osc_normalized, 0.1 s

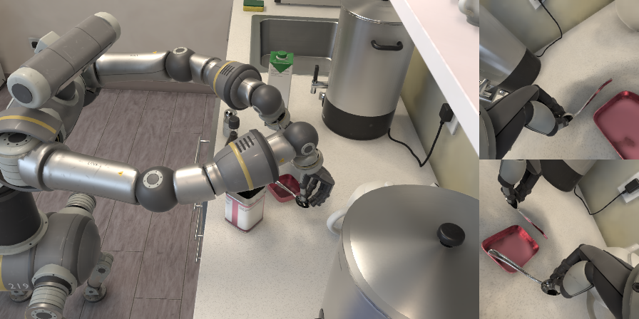R 887 -214 53, -18 -18 -97, 84 48 -25, 0, tips 12 30 104, 18 38 104, 3 39 103, -11 38 102, -24 40 92. L 860 -41 42, -10 -7 -99, -89 -45 12, 0, tips 13 -33 104, 17 -43 105, 3 -43 105, -9 -37 101, -23 -39 92. Camera 680 -1001 824, 4 77 -64, 100 -2 4

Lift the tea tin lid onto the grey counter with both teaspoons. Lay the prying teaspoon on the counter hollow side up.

[-0.025, -0.028, 0.041, 0.007, -0.020, -0.087, 1.00, 0.000, 0.000, 0.000, 0.000, 0.000, 0.000, 0.000, 0.000, 0.000, 0.000, 0.000, 0.000, 0.000, 0.000, 0.000, -0.001, 0.024, -0.006, -0.005, 0.015, 0.000, 1.00, 0.000, 0.000, 0.000, 0.000, 0.000, 0.000, 0.000, 0.000, 0.000, 0.000, 0.000, 0.000, 0.000, 0.000, 0.000]
